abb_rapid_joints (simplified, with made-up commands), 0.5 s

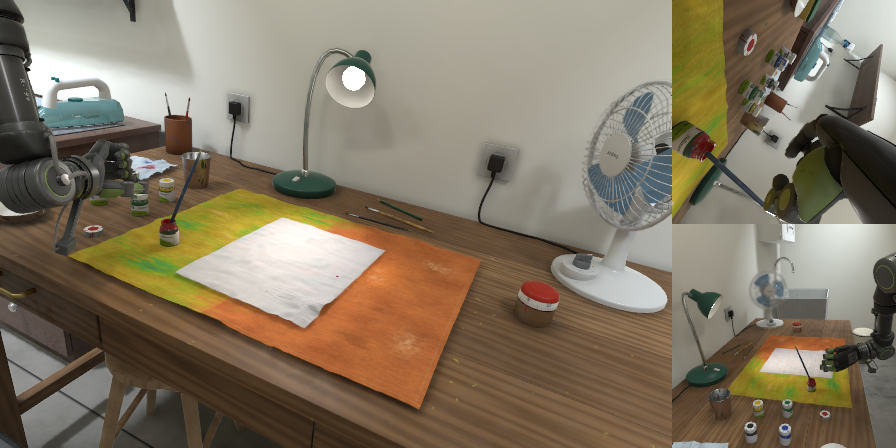R joints 152 13 -60 139 -75 95 -60, 377 -337 884, 91 -34 -23, 36 93 5, 15, tips 19 30 97, 20 71 98, 6 50 70, -12 47 63, -26 44 58. Torso joints 635. Camera -156 -943 1162, 84 36 -40, 43 -90 11
MoveAbsJ [151.9,13.1,-60.2,138.5,-74.7,94.6,-59.9], v10, fine, tool0;
g_MoveTo 14.7;
Set_thumb [18.6,29.8,97.2];
Set_index [20.2,71.2,97.6];
Set_middle [6.4,50.2,70.4];
Set_ring [-12.1,46.5,63.5];
Set_little [-26.0,44.2,57.8];
Set_torso [635.3];

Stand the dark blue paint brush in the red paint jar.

MoveAbsJ [155.2,7.2,-64.8,141.9,-77.5,96.2,-56.0], v60, fine, tool0;
g_MoveTo 14.9;
Set_thumb [18.4,29.0,97.1];
Set_index [20.0,70.8,98.0];
Set_middle [6.4,49.6,69.9];
Set_ring [-12.1,46.6,63.8];
Set_little [-26.0,44.2,57.9];
